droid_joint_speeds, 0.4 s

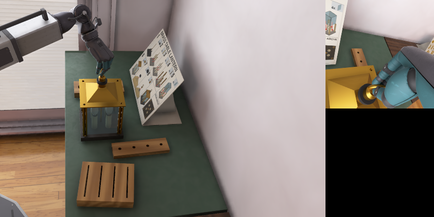R joints -19 99 140 -36 -90 73, 698 119 1096, -1 -1 -100, 55 -84 0, 0, tips 11 40 122, 20 49 119, 4 48 123, -13 58 119, -28 50 106. Torso joints 697. Base. Camera 387 -916 1906, 38 64 -67, 91 -39 15

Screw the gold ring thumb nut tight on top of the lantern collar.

[-0.01, -0.01, 0.010, -0.03, -0.07, 0.10, 1.00, 0.003, 0.000, -0.001, 0.000, 0.000, 0.000, 0.000, 0.000, 0.000, 0.000, 0.000, 0.000, 0.000, 0.000, 0.000, 0.000, 0.000, 0.000, 0.000]
